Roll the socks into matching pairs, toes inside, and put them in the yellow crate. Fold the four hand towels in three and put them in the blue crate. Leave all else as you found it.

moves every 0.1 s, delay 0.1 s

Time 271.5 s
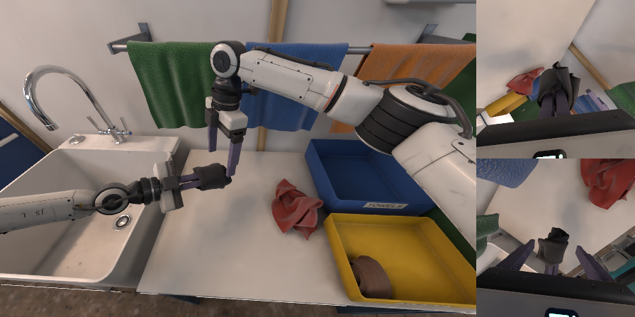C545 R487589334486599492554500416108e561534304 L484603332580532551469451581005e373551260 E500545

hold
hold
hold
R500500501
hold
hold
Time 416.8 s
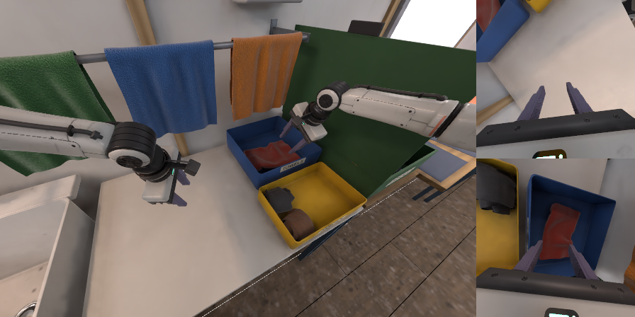C545 R550607378483590540462457582068e605537290 L459609320502596529504529404067e391517280 E500545

R500489504512500505500 L520489521515493496500
R500489504512501505500 L520488521515493497500
R500489504512501504500 L520488522515493497500e521497514
R499489504512500504500 L519489522515493496500
R500489503512500505500 L519489521515493496500
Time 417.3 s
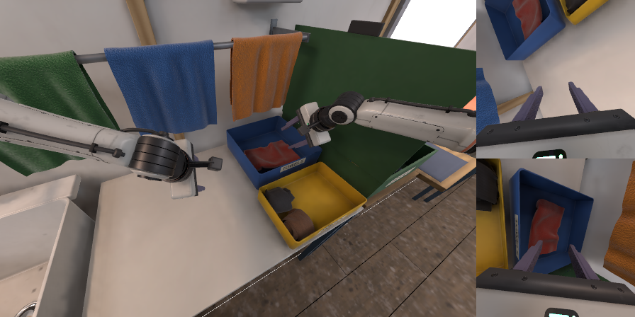C545 R550600380476577560467436569068e614538283 L470603332502583555519554418068e401516288 E500545

R500489504512500505500 L519489521515493497500
R500489504512501504500 L519489521515493498500
R499490503512501505500 L518489518515496501500
R499490503513501506500 L516489515514499504500
R500491503513502505500 L516489513514501506500
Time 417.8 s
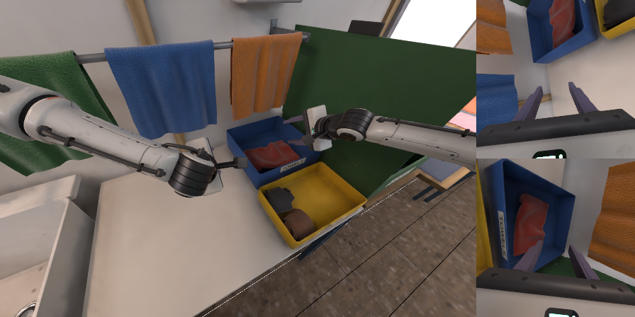C545 R549594382471558576474419553068e620543277 L481597344496564577530574440068e416519296 E500545

R499490504513502505500 L516489513515501507500e535501508
R499490504513502506500 L516489513515501507500
R499491503514502506500 L517488513515501507500
R499491503514502506500 L516489513515501507500
R499490504513501506500 L516489513514501507500
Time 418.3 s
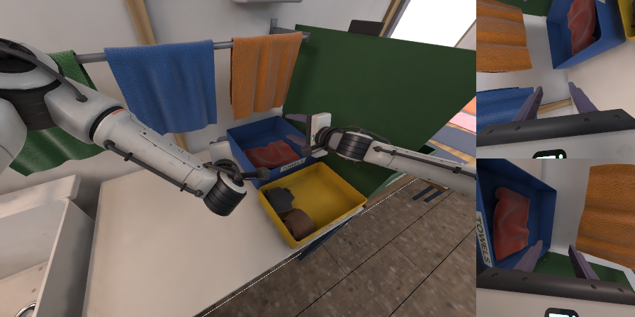C545 R549589384469534589486406531068e623555271 L490590351491539591518591463068e435521300 E500545

R499490504513501505500 L516489513514501507500
R500490503514502505500e493529491 L516489513515501506500
R500490503514503506500 L517490512515501506500
R499490504514502506500 L516490512514501507500
R499492504513502506500 L512491512514500507500
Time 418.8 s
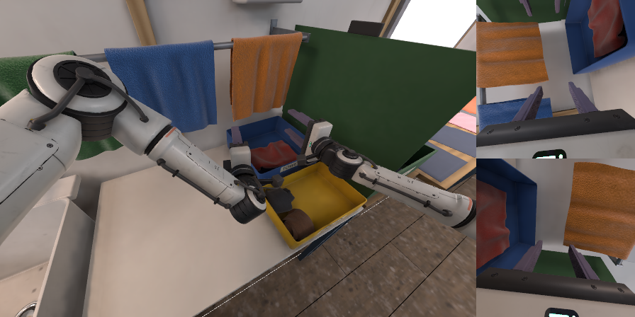C545 R548584385469507595498400507068e620571266 L499584359489511599505599490068e452527301 E500545

R498493504513502506500 L509494511514500506500e515520499
R498494504514502506500 L508496510513500506500e509525500
R499495504513502506500e482524494 L508495511513500507500e506526500
R500495504513502506500e472526496 L508495511514501507500e505526499
R499493504513502506500e471523499 L507496510514501506500e505525498
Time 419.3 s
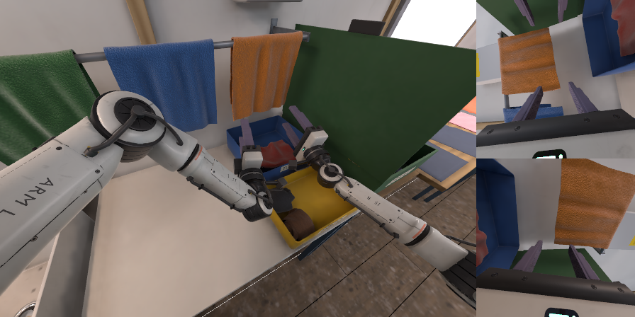C545 R548580388473481594509402483068e608589262 L505580365489483598492598516068e460537300 E500545

R497497503512502507500 L507496510513500506500e507525496
R497492503512502506500 L508495510512500506500e505523496
R498496502508501503500 L505498506508501504500e503515497
Le499506500
hold
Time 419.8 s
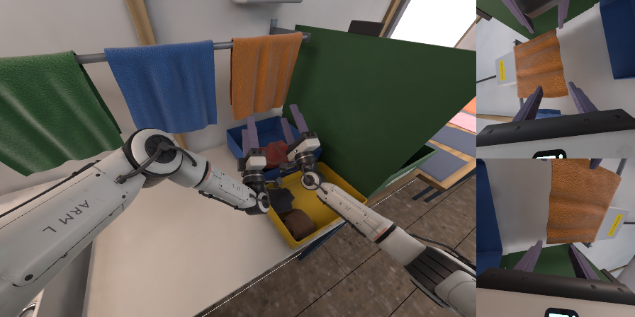C545 R547578390479459589518409462068e598595265 L508579370492460591482591538068e463551298 E500545

hold
hold
R500500500
R498499505 L498499505
R494496516 L494497515e491503502
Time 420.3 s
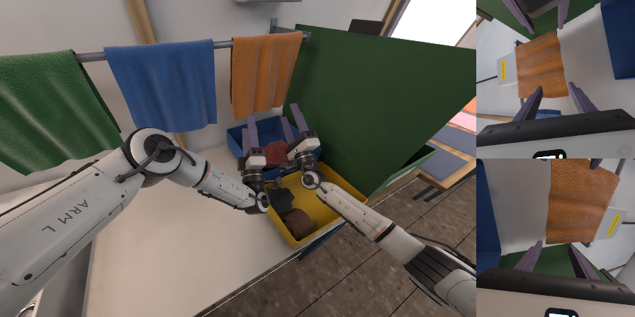C545 R547577390479458589518409462068e598595265 L508578370493460591482591538068e462550299 E500545

R491494523 L491496522e486504502
R491494525 L490496524e486506502
R492494524 L492496523e487508502
R492494524 L492496523e486508501
R493492519 L493494518e488503501
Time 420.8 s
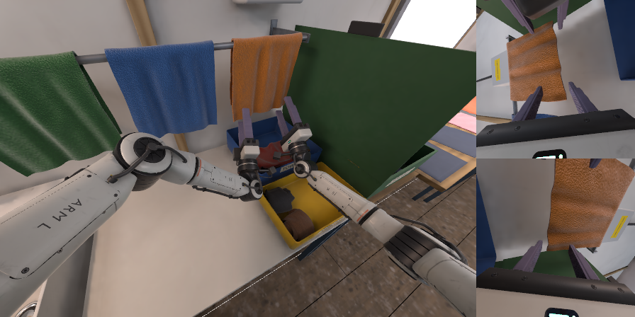C545 R543575401479458588518410461068e591591275 L504576381493460591482591538068e456554300 E500545

R496491508 L497492508e491499501
R500491501 L500490501500500501500e493497502
R502490500 L501490499e493496502
R501493500 L500492500e494498501
hold
